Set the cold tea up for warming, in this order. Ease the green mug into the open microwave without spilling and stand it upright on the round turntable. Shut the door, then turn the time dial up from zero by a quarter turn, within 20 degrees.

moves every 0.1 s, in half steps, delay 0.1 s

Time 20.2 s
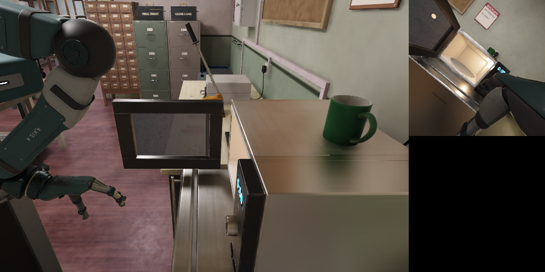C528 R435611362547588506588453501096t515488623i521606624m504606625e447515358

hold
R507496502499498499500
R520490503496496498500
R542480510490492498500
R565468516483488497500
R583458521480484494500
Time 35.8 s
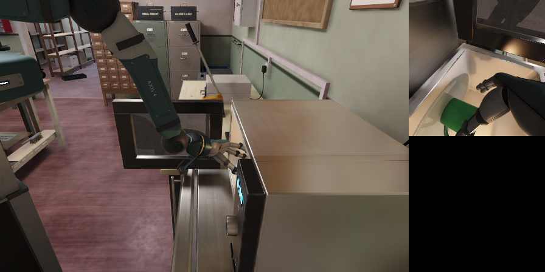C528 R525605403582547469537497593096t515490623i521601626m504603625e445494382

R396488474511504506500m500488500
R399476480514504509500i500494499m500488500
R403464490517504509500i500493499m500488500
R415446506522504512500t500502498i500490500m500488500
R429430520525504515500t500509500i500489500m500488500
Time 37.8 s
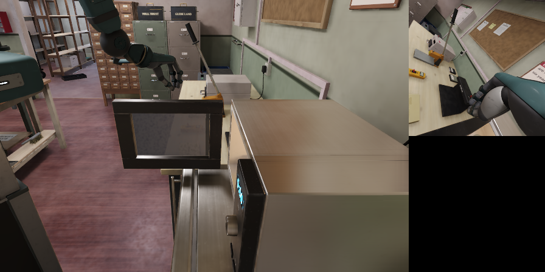C528 R474555453531592522566462564000t515537625i521551625m504551625e412438394

R496548548514506517500t500506500
R495570521512508513500t501503499i500499500
R496580504510508510500t502513495i499492497m500496498
R497568497505506506500t503523490i498484493m500492497
R499542496503504503500t503525488i498482491m501492496
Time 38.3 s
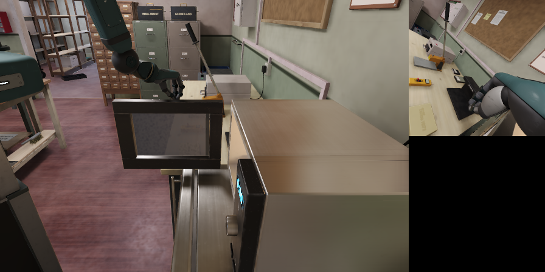C528 R473571459522593529574464557000t515543623i522550625m504548624e418451402

R499520496t502516494i498488495m501496498
Rt501507497i498495497m500499499
Rt500499500i500499500m499502501
Ri500499500
Rt500499499
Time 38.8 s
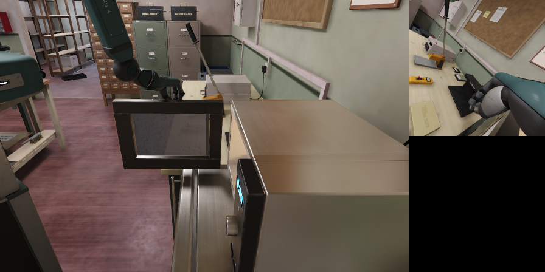C528 R472574459522593530575465556000t514542623i522551626m504549625e419453403

R497498491500502500500t500500499
R495498480503504500500i500498499
R491498467503506500500
R487498457503506500500t501502500m500499500
R485500443506510500500
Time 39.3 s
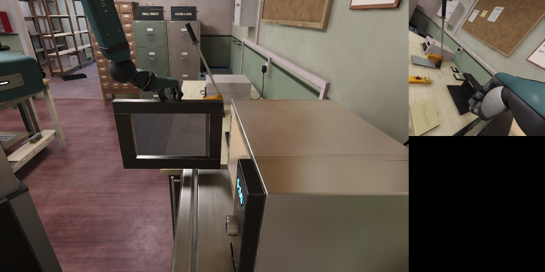C528 R471573453523592531577464553000t514541623i522550625m504550625e419451401

R484502430508512500500
R486504417508516500500
R490504408508518500500i499498499
R494504409510520499500
R498504416510518499500
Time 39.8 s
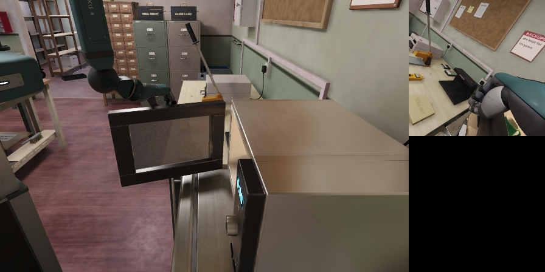C528 R467574432528590535583460538000t514541623i522550625m504549625e424451395

R505504421509520497500
R511504418509520497500
R517504418510522496500
R522504419510524496500
R528504419510524496500
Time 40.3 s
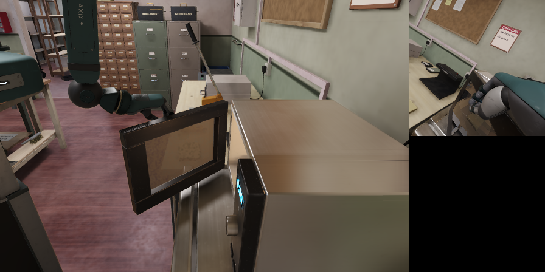C528 R471575412537586536587455518000t514541623i521551625m504549625e432455386

R534504419510524496500
R541504421510524493500
R546506424510524493500
R549504429510522493500
R553504434509520495500
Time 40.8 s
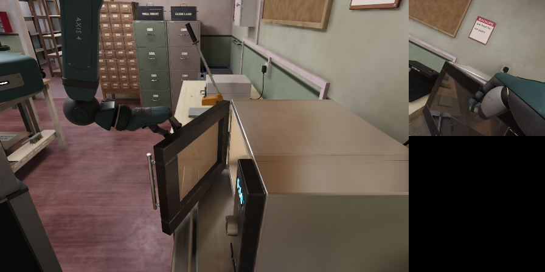C528 R481576392548580535586450495000t514541623i521551625m504549625e440461374

R556504440507520493500
R556504445507518493500
R555502451507514493500
R554502458507514493500t501502499
R551502463506510495500
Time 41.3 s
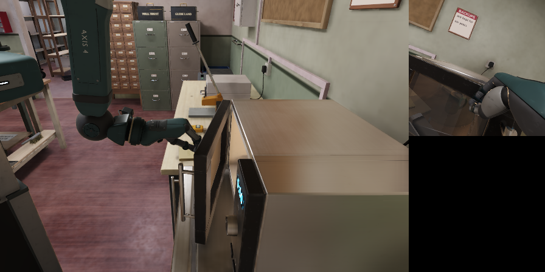C528 R496576379558575533582446479000t514541623i521551625m504549625e444465364

R548502469504510496500
R543502473504508496500t501502500
R540502479504506496500
R536500480503506494500
R532500484503504494500
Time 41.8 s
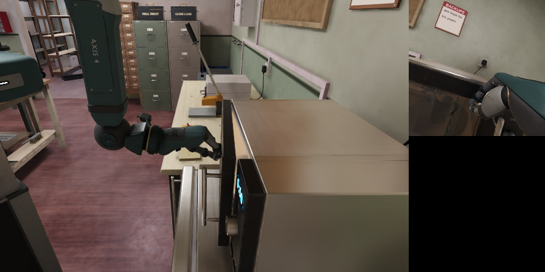C528 R507577372563571532578444471000t514541624i521551625m504549625e445469360

R527500488503504497500
R527500491t501503499m500501500
R526500492501502499500
R524502497
R518502499
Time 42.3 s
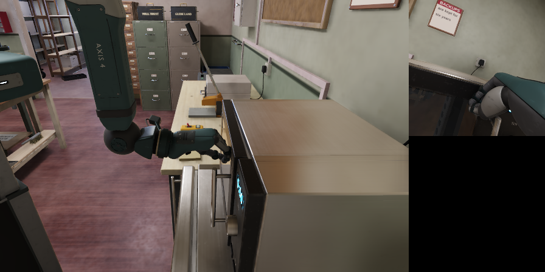C528 R513577370565569532576443468000t515540624i521550625m504545623e446471358

R511500500t500503499
Ri500498500
Rm499505502
R506500500
R496500498500500497500t501500500i500504501m499509503
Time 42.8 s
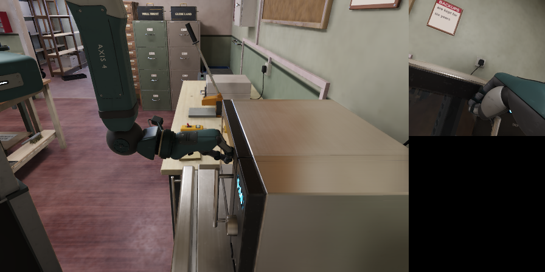C528 R513577370565569532576443468000t515539624i522549625m504544623e446471358

R480498497502500496500t500494500i500510502m499513503
R451498494503500492500t500490500i500515501m499515502
R427498489502502487500t500496500i500507500m500508501
R423506476505504485500t500488500i500514499m501514500
R436518461506508483500t500479500i500519499m501523500
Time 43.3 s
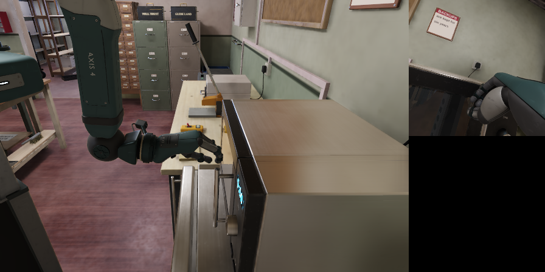C528 R501576367571562532570437466015t515531624i521560626m504561625e447475357

R459538442508512482500t500481500i500519499
R478552427508516482500i500514499
R491558418508518482500
R496560416509518483500
R504560422508518485500
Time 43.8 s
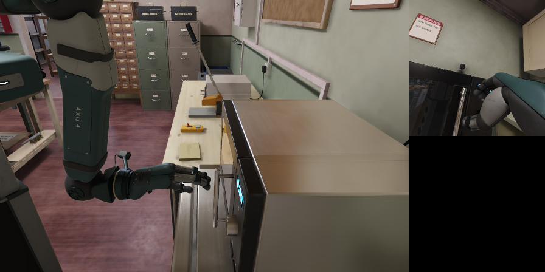C528 R495589349584548524553430452054t515512624i521581625m504582625e449497345

R511556432506514486500
R513542452502510490500
R511526471500506494500
R506512486
hold
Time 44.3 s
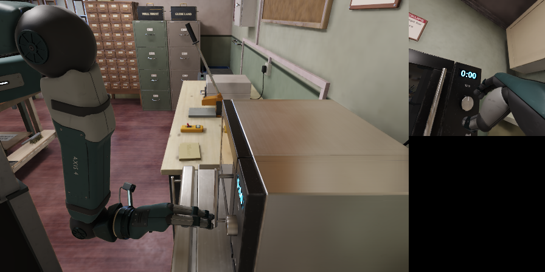C528 R498598338590540519544427447055t515512624i521582625m504582625e447511339

hold
hold
R517498498
R534500498
R544502500501498499500
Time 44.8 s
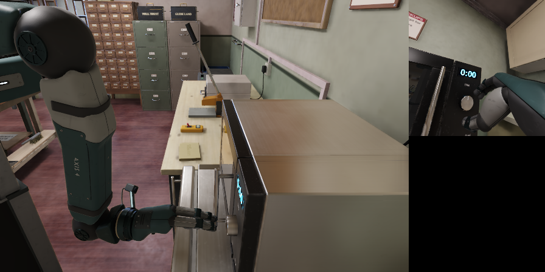C528 R501598337590540519544427447055t515512624i521582625m504582625e447511339

R542506504
R527512508500498500500
R510516510500498500500
R501512507504498502500
R501510507510498502500
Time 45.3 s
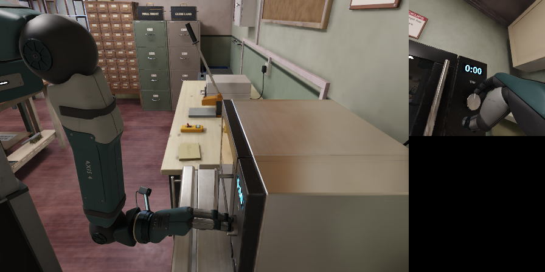C528 R507600339590539521544428447058t515512624i522585625m504585625e447513340

R503508506520498501500m500496500
R501506504528496501500i499495501
R503504503535496503500i499494501m500494500
R503504503538496503500i498493500m500492499
R501506501540496501500i498493500
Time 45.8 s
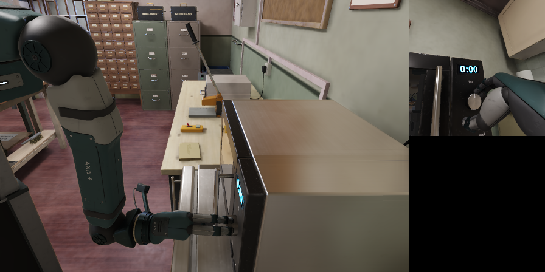C528 R507599339589531532545442432059t515512624i522585626m504586625e447513340

R501508501538496503500m500491499
R501508504538496503500i498493500m500491500
R500504506538496503500m501490499
R501504507540496501500i498491499m501490499
R501502507538496500500
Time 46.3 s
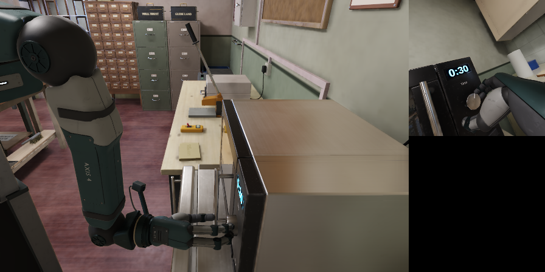C528 R507599339589517542546468417057t515512624i521584626m504584626e447514340

R500502508538496500500i498491499m501490499
R500504508538496503500
R500504508538496503500i499492500m501489499
R501504510538496503500
R501502510538498500500m500489498
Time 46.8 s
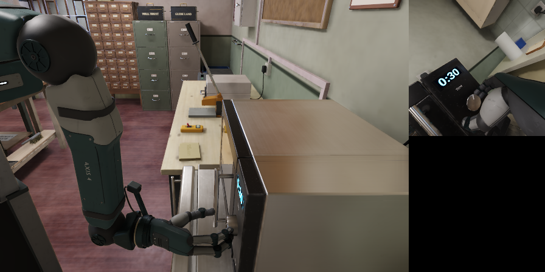C528 R507598338588501547547496412056t515512624i521582625m505584626e447513340

R501502510538498500500
R501502513540498501500i499493499m499488498
R501502513540498501500
R501502513540498501500i499494499
R501500513538498500500m499488498
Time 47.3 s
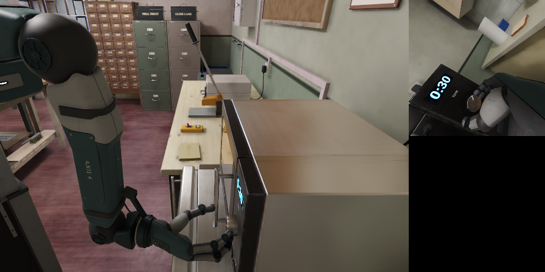C528 R507598338588485545547526416055t515512624i521581625m504583625e447513340

R501498513538498500500i499494500m500488498
R500494511538498500500i500494500
R501494513537498498500m501488498
R501496513534498498500
R501496513528498498500m500487497
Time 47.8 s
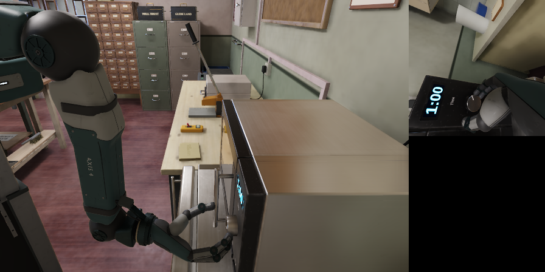C528 R507597337588471537547551428055t515512624i521580625m505583626e447512341

R501494513518498499500i499496500
R501496516510498499500m499486497
hold
Ri499497499
hold
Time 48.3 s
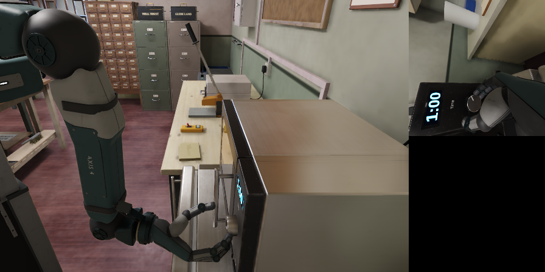C528 R507597337588468534547557432055t515512624i521580625m504583625e447511342

R502494514501498499500m500486497
R501494513504498499500i499498500m500485497
R501494513510498499500
R501494513517498498500
R501494513524498497500
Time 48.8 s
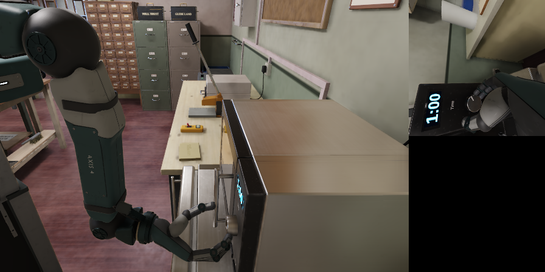C528 R507597337588466532547561436055t515512624i521581625m504583625e448511342

R502494514528498498500i500498500
R502494514527498499500i500499500
R501492513520498498500m500484497
R501492513514498498500
hold
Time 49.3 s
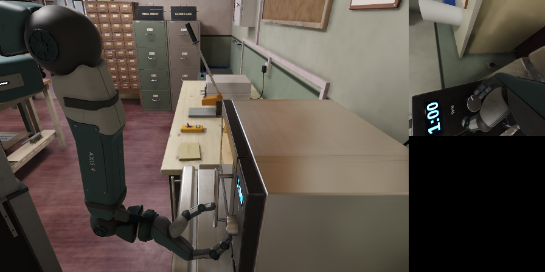C528 R507597337589460524546572448055t515512624i521582625m504583625e448510343

hold
Rm501484497
Rm502484497
hold
Ri500496501
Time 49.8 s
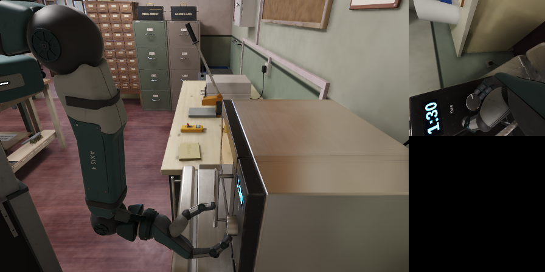C528 R507598338589461524546573449056t515512624i521583625m503582625e448510343

R503494500500500494500m503484497
R502502496
R496506493500502497500i500496500
R483506491t500495500i500503500m502493498
R461504493499502499500t500489501i500511500m501501500
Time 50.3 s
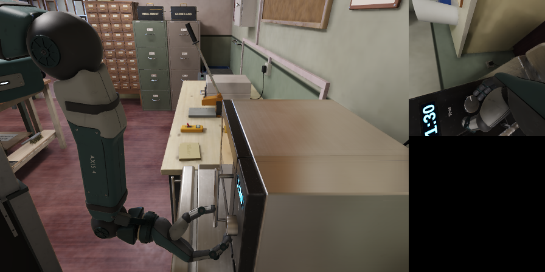C528 R506599336589459522546573449051t515511624i521580626m505574624e447512342

R439502497499502499500t500490500i500512499m501508500
R426502498i500508499m499516501
R426500498501502499500m498514501
R442500500501502499500m498510501
R465500500m499505500
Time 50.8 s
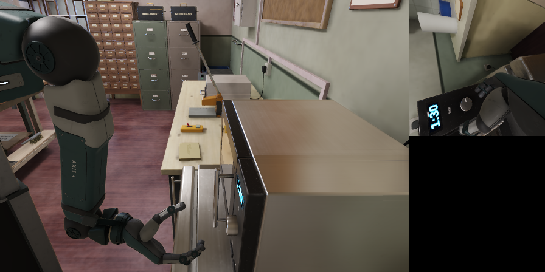C528 R489599336589459521545572448075t515502624i521592625m504590626e447514341

R484500501
hold
hold
hold
R499500499
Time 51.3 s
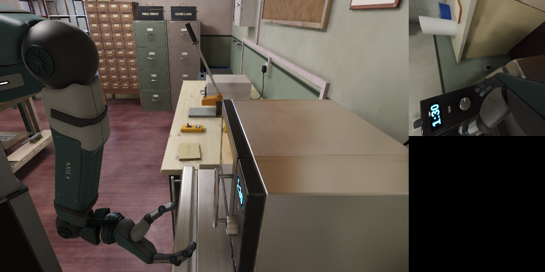C528 R487599336589459520546572448076t515501624i521592625m504592625e446515341

hold
hold
hold
hold
hold
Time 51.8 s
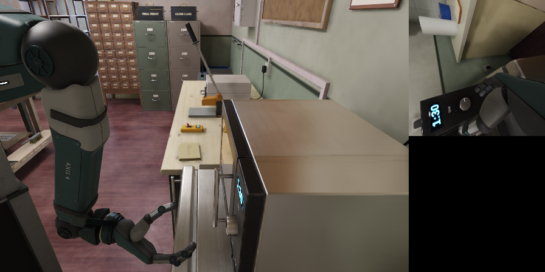C528 R487600336589459520545572448076t515501624i521592625m504592625e446515340

hold
hold
hold
hold
hold
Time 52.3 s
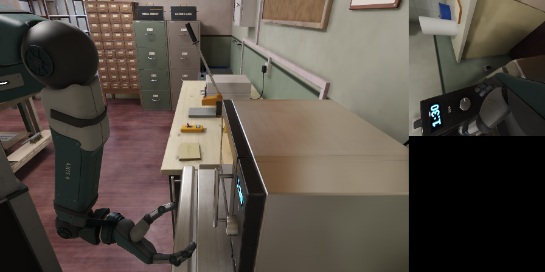C528 R487600336589459520545572448076t515501624i521592625m504592625e446515340

hold
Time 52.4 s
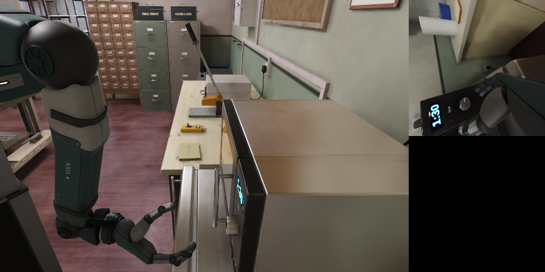C528 R487600336589459520545572448076t515501624i521592625m504592625e446515340

hold
R500500500
done
